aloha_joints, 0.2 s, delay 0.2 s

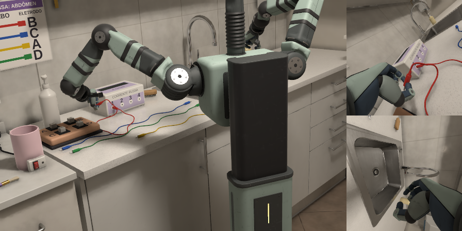R joints 170 32 16 117 33 0 -68, 526 -303 224, 32 -49 -81, 85 53 1, 12, tips 14 22 91, 15 57 91, 5 36 62, -9 33 55. L joints 143 39 -51 95 -70 -9 -46, 465 455 85, 31 -26 -91, -89 27 -38, 1, tips 18 -27 90, 16 -45 92, 5 -37 53, -8 -37 47. Torso joints 722. Base. Camera -1279 609 614, 91 -25 -33, -29 -95 -8
[2.498, 0.682, -0.893, 1.656, -1.223, -0.157, -0.809, 0.02, 0.018, -0.027, 0.090, 0.016, -0.045, 0.092, 0.005, -0.037, 0.053, -0.008, -0.037, 0.047, 2.962, 0.553, 0.276, 2.044, 0.576, -0.002, -1.178, 0.15, 0.014, 0.022, 0.091, 0.015, 0.057, 0.091, 0.005, 0.036, 0.062, -0.009, 0.033, 0.055, 0.722, 0.000, 0.000, 0.000]

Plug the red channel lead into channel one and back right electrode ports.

[2.429, 0.682, -0.798, 1.591, -1.212, -0.293, -1.005, 0.00, 0.018, -0.036, 0.086, 0.018, -0.036, 0.087, 0.005, -0.037, 0.053, -0.008, -0.037, 0.047, 2.961, 0.552, 0.276, 2.043, 0.576, -0.003, -1.178, 0.16, 0.015, 0.021, 0.090, 0.015, 0.056, 0.091, 0.006, 0.036, 0.062, -0.009, 0.033, 0.055, 0.722, 0.000, 0.000, 0.000]
